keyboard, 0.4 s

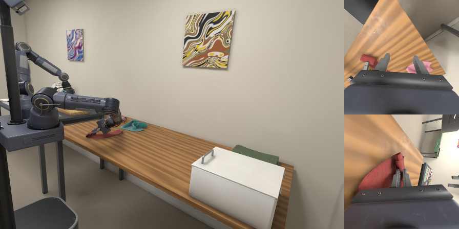R -568 507 1384, -83 54 10, -54 -84 6, 7. L -830 338 1584, 25 97 4, -15 0 99, 66. Base. Camera 550, 2 23 97, 100 -8 0

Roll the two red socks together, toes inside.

R> d14 f9 s2 l1 x1
